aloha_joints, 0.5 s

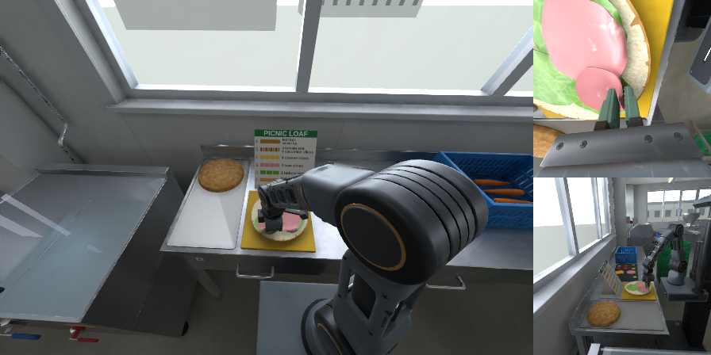R joints -30 7 132 0 39 113, 342 164 68, 2 1 -100, -99 -14 -2, 12. Torso joints 519. Base. Camera 21 170 648, 70 3 -72, 4 -100 0
[-0.530, 0.128, 2.307, -0.009, 0.686, 1.971, 0.12, 0.519, 0.000, 0.000, 0.000]

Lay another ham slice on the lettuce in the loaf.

[-0.530, 0.127, 2.307, -0.009, 0.686, 1.972, 0.36, 0.519, 0.000, 0.000, 0.000]
